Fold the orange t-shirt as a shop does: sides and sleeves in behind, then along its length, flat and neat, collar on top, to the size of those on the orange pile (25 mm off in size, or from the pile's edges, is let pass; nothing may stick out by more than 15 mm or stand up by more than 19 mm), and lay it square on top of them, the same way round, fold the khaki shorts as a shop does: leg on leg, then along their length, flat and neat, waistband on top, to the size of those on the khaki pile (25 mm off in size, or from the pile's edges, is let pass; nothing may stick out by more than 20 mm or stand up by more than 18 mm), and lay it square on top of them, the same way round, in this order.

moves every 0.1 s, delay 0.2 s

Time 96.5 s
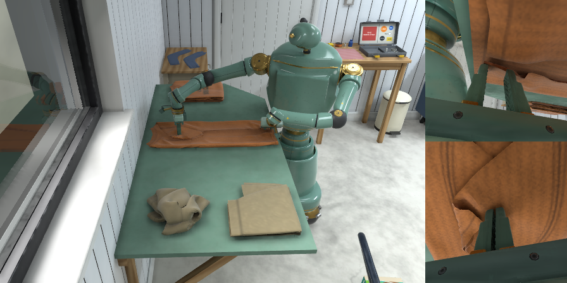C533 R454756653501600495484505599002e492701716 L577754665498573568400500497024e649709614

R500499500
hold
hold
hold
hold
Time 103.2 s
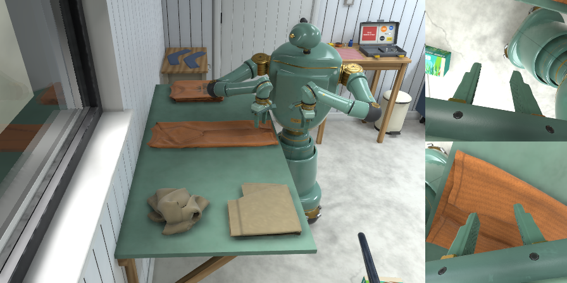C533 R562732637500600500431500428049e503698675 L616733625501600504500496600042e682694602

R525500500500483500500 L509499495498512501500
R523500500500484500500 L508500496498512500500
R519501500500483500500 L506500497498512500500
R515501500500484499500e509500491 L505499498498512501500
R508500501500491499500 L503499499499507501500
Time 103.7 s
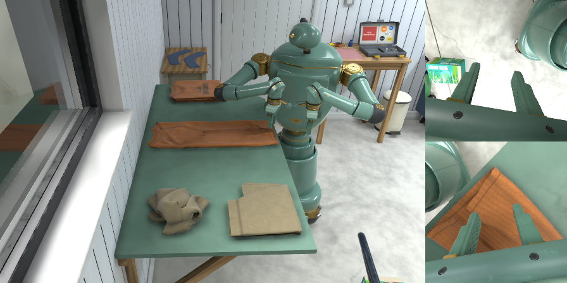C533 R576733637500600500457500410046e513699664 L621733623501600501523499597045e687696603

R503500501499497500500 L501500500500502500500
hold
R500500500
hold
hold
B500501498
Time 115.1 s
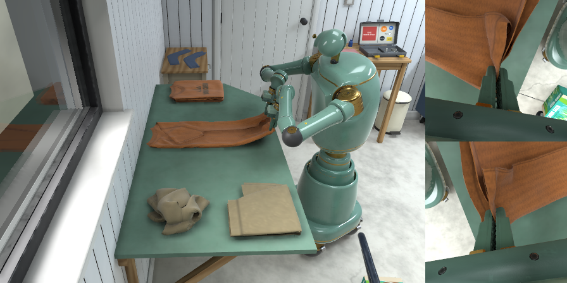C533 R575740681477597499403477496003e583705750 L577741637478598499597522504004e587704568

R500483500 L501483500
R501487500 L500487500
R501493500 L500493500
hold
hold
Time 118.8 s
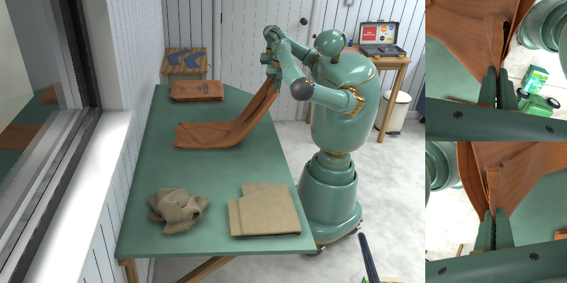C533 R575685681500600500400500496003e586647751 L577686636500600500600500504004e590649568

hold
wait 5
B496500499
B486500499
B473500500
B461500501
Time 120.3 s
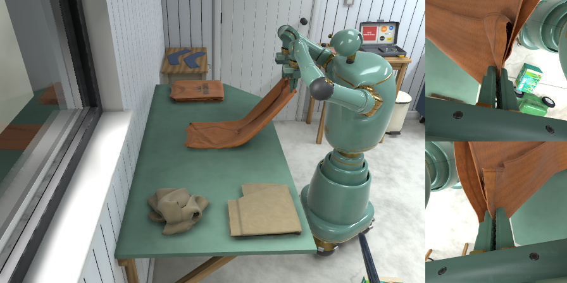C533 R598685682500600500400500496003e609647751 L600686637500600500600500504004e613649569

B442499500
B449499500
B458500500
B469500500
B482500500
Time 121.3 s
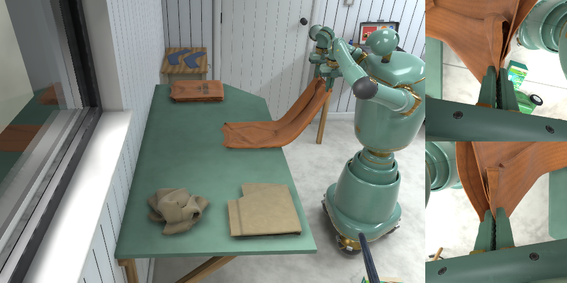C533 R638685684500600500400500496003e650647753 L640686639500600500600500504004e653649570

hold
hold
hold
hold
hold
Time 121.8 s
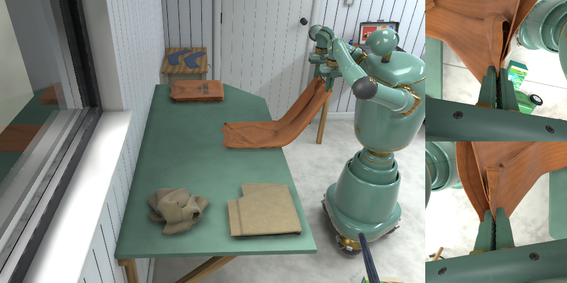C533 R638685684500600500400500496003e650647753 L640686639500600500600500504004e653649570

hold
R499509498500500498500 L499509498500500498500
R499518495500500496500 L498518495500500496500
R497521494500500495500 L497521494500500495500
R498519495500500496500 L497519495501499495500
R500511497500500498500 L499511498
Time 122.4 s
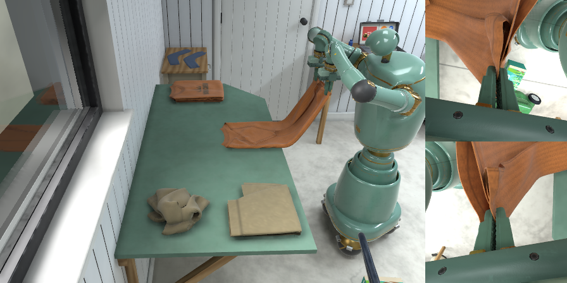C533 R638690682504600500400504496003e648650752 L640691638504600500600496504004e652652569

L501503499
hold
L501499500
hold
hold
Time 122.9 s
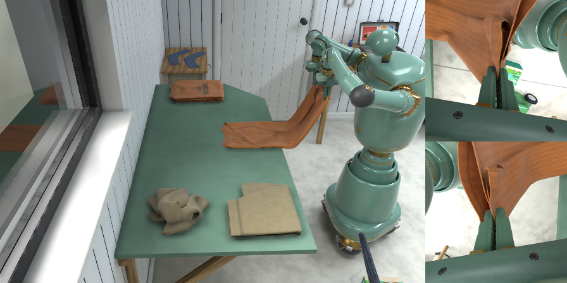C533 R637694681507600500400507496003e646653751 L639695637507600501600493504004e651656568

hold
B502500500
B505500500
B507500500
B508500500
B509500500
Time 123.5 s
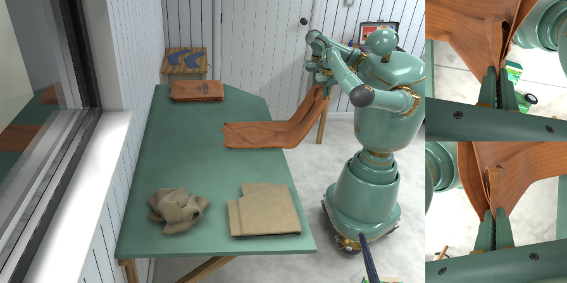C533 R637694681507600500400507496003e645653751 L638695637507600501600493504004e650656568

B511500500
B512500500
B514500500
B516500500
B517500500
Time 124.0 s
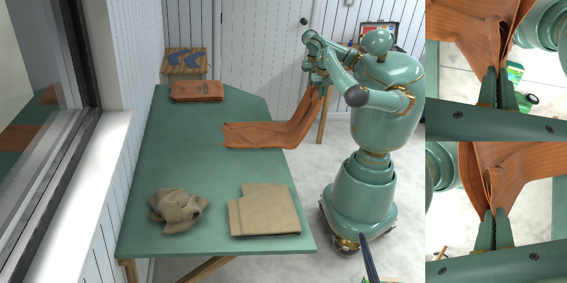C533 R631694681507600500400507496003e640653751 L633695637507600501600493504004e645656568

B518501500
B519501500
B520500499
B521500499
B522500500
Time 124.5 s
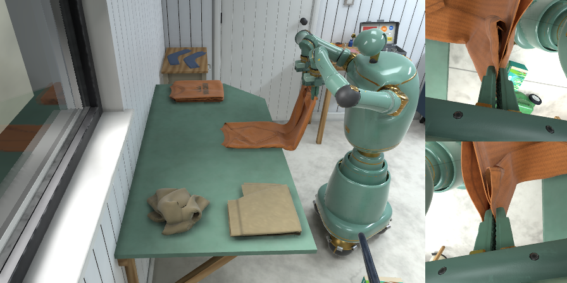C533 R623694681507600500400507496003e630653750 L624695636507600501600493504004e635656567

B523500500
B523500500
B524500500
B524500500
B524501500
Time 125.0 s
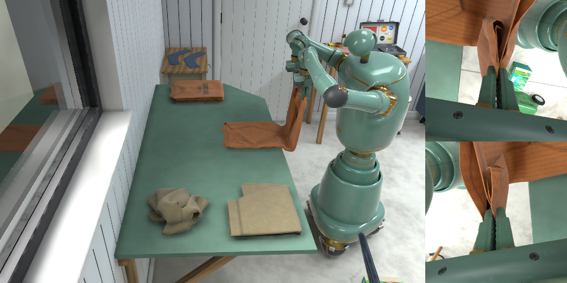C533 R609694680507600500400507496003e618653750 L611695636507600501600493504004e623656567

B525501500
B525500500
B525500500
B525500499
B524500499
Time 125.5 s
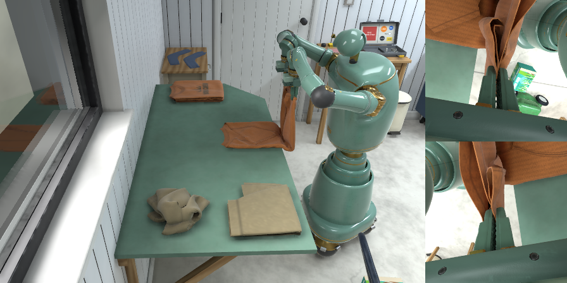C533 R596694680507600500400507496003e605653749 L598695635507600501600493504004e610656566

B524500500
B523500500
B523501500
B522501500
B521500500
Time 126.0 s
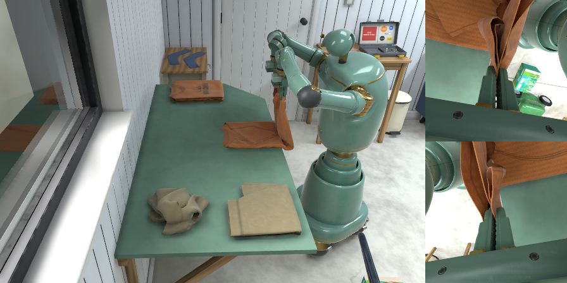C533 R583694679507600500400507496003e592653749 L584695635507600501600493504004e596656566

B520500500
B519500500
B518500500
B517500500
B516500500
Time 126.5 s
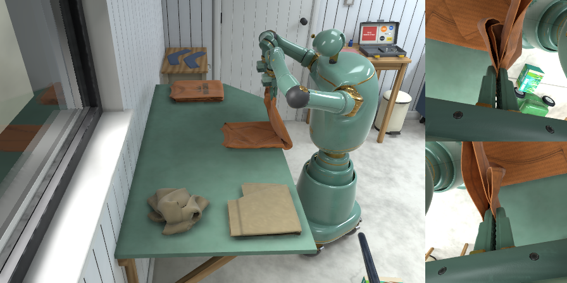C533 R571694679507600500400507496003e580653749 L573695634507600501600493504004e585656565

B514500500
B512500500
B511500500
B510500500
B508501500
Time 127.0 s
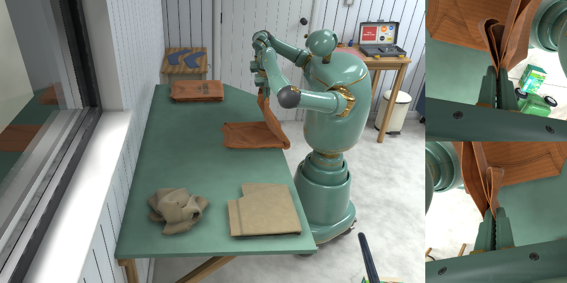C533 R563694679507600500400507496003e572653748 L565695634507600501600493504004e577656565

B506501500
B504500500
B503500500
hold
hold
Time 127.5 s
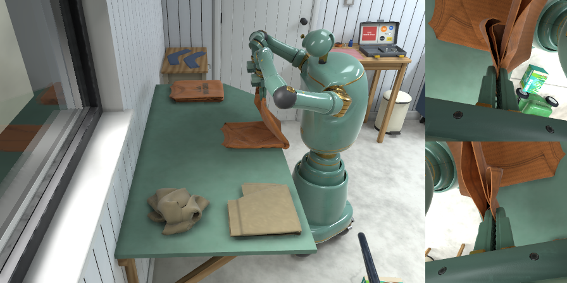C533 R559694678507600500400507496003e568653748 L561695634507600501600493504004e573656565

hold
hold
hold
hold
hold
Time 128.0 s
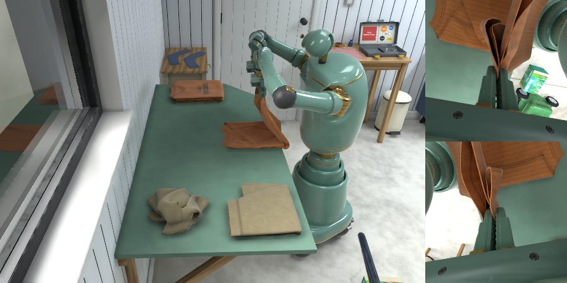C533 R559694678507600500400507496003e568653748 L560695634507600501600493504004e572656565

R496505499500500498500 L496505500500500498500
R490512499500500496500 L490511499500500496500
R485517499500500495500 L485516498500500495500
R483519498500500496500 L484519498500500495500
R483520498501500496500 L483520499500500496500
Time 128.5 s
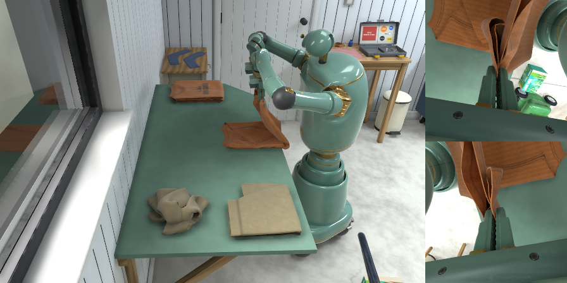C533 R557697678510600500401510496003e567655747 L558698634510599501599490504004e571659565

R483521498501500496500 L483520498500500496500
R484521498500500496500 L484521498500500496500
R486520498500500496500 L485521499500500496500
R487519498500500496500 L487519499500500496500
R488519499500500496500 L488518499500500496500
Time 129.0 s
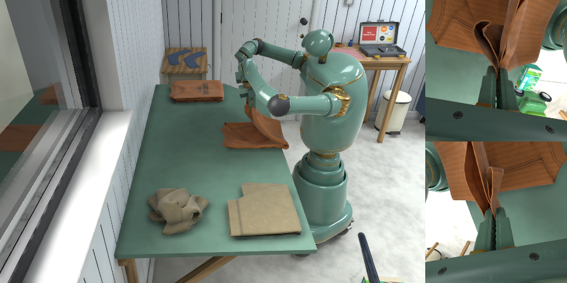C533 R547708677519598501402519496003e562664743 L549709632519598501598481504004e568668567

R490519499500500496500 L489518499501500496500
R490518498500500496500 L490519499501500496500
R490518498500500495500 L490518499500500496500
R491518498500500495500 L490518499500500496500e496516509
R491519499500500496500 L491519499500500496500
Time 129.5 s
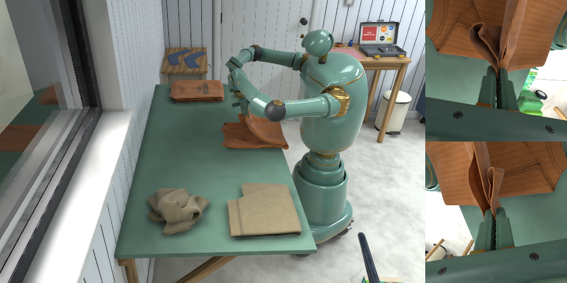C533 R540719676527596501404527496003e560672739 L542720632527596501596473504004e566676570

R492519499500500496500 L492519499500500496500
R493518499500500496500 L492518499500500496500
R493519499500500496500 L493519500500500495500
R493521499500500496500 L494521500500500495500
R494522499500500496500 L494522500501500496500
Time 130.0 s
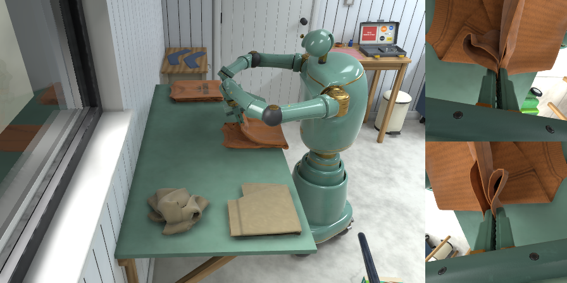C533 R536729675535594501406535496003e558680733 L538729631535594501594465504004e564683575

R495523499500500496500 L494523499501500496500
R495523499500500496500 L494523499500500496500
R496520500500500496500 L496520500500500496500
R498515500500500496500 L498515500500500496500
R499507500 L499507500
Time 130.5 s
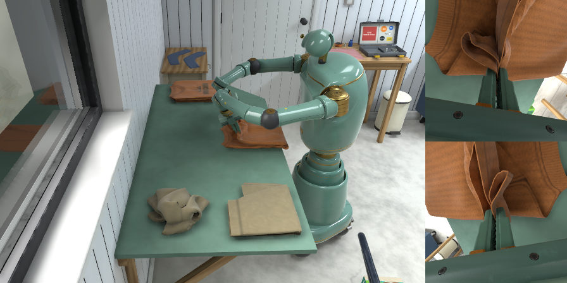C533 R532742675544590502410544496003e558688726 L534743631544590502590456503004e563691581

hold
R501499500
hold
hold
hold
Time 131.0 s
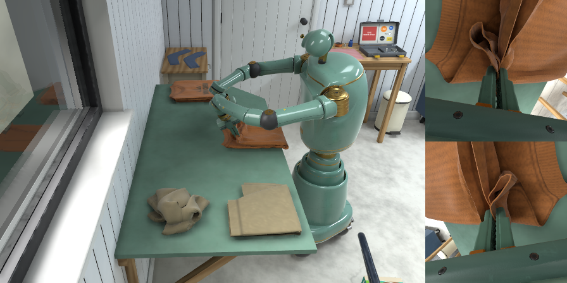C533 R531746675547588502412547496003e558691723 L533747631547588502588453503004e563693584

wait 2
R501503499501500499500 L501503499500500499500
R501506499501501498500 L501506498500500498500
R500507499500501498500 L501507498500500497500
R500506499500500498514 L500506499500500498515
R500504499500500499506 L499504499500500499505
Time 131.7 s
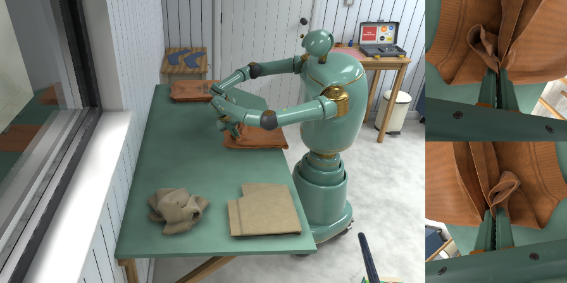C533 R531748675548587502413548497003e558691722 L533749630549587502587451504004e563694584

R499501499500500499513 L498502500500500500513
R497500500 L498500500
R496500500500500500509 L497500500500500500508
R497500500 L496500500
R497499500500500501500 L496499500
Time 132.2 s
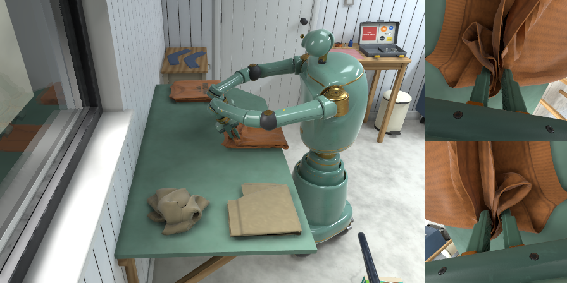C533 R530750674550586502414550497016e558693719 L532751630550587502587450503017e563695586

R496496500500500504500 L496495500500500503500
R496492499500500507500 L496491500500500507500
R497487500500500508500 L497487500500500508500
R497483500500500508500 L497484501500500508500
R497483500500500507500 L497484501500500508500
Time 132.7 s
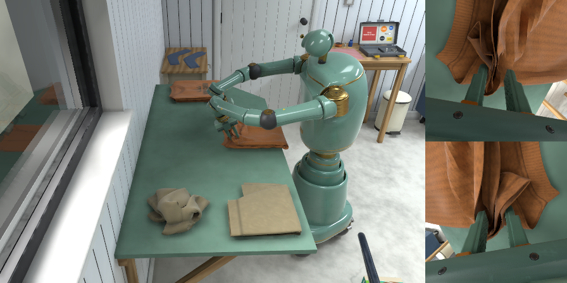C533 R528748674544590502410544497025e558691719 L529748630545590502589455503025e563694586

R498486499500500507493 L498485501499500508495
R502489499499500509500 L502488502500500509500
R507492499499500511500e502500521 L507492503500500510495e504503483
R513493499500500512500e503501522 L514494503499500511500
R518494498500500511493 L519494504499500511496
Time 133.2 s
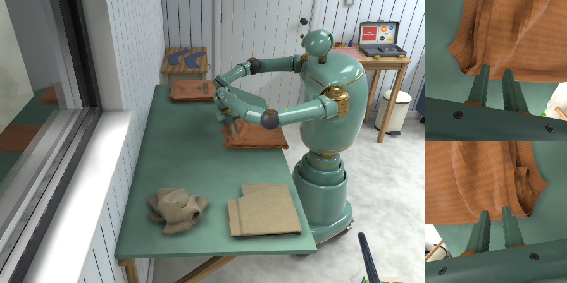C533 R527740674529596501404529497018e558687727 L529741631529596501596471503015e563690580

R522494498499500511500 L522494505500500511500
R523496499499500511497 L522496505500500511497
R520497499499500511500 L519497504500500511500
R516498499499500510500 L515498503500500510500
R509498499 L509499502500500506500
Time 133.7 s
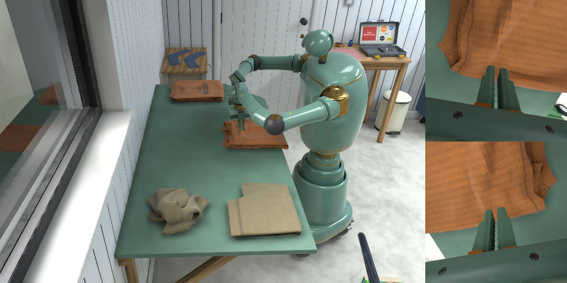C533 R537738673507600500400507497006e560686739 L539739633507600500600493504006e567691570

R503499499500500501500
hold
hold
hold
hold
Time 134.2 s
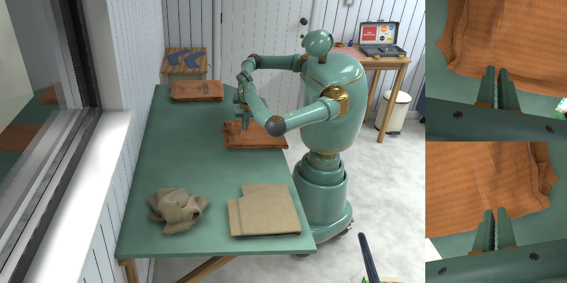C533 R540738673500600500400500497006e561686742 L542738634500600500600500504006e568692567

hold
R500500500
hold
R500499500
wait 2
B500499502
B498497506
B495495513
B492492520
B490488527
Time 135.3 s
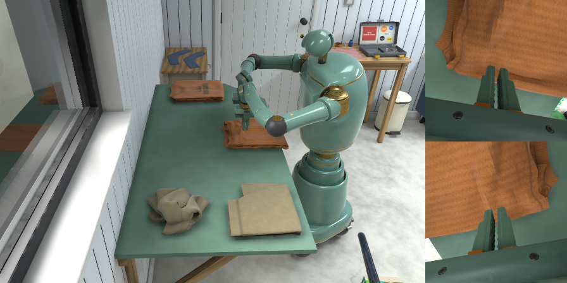C533 R540737672500600500400500496006e560686741 L542738634500600500600500504006e569691567

B488485533
B486482540
B484480546
B481477552
B480475557
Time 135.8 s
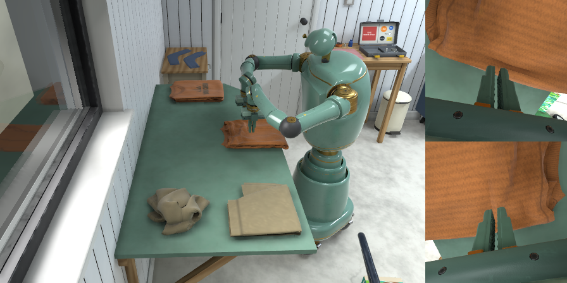C533 R545738666500600500401500485006e557686737 L551738628500600500599500516006e585691565

B478472562
B477470566
B476469571
B474467575
B473465577
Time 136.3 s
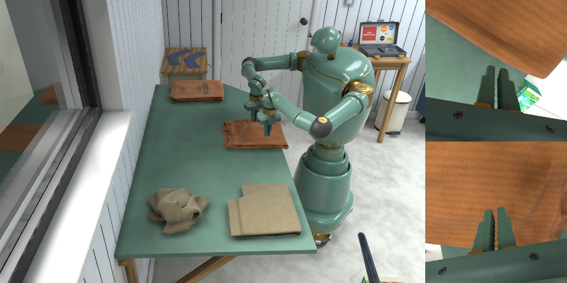C533 R557737655500600500407500464006e553686727 L571738619500600500593500537006e618692565

B472464579
B472463582
B472462583
B471462584
B471462584
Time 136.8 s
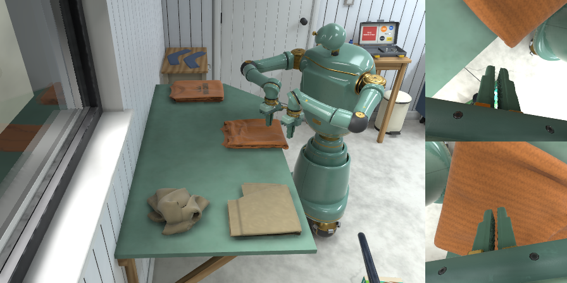C533 R573737646500600500420500440006e550686713 L597738615500600500580500560006e661692577

B472463583
B472463582
B472463581
B473464579
B474466575
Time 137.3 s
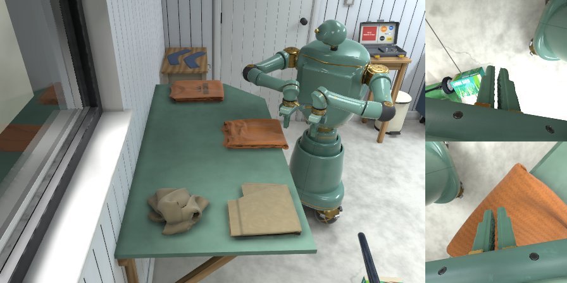C533 R595737641500600500443500418006e552686697 L627738619500600500557500582006e700692603

B475468572
B476470568
B478471564
B479473559
R499500500 B481476554
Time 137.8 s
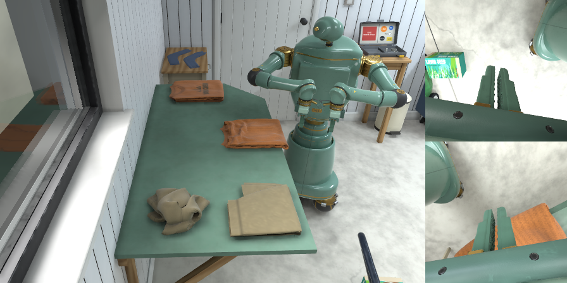C533 R617737643500600500471500404006e558686685 L654738632500600500528500596006e726692636

B483479549
B485481543
B487484536
B489487530
B491490523
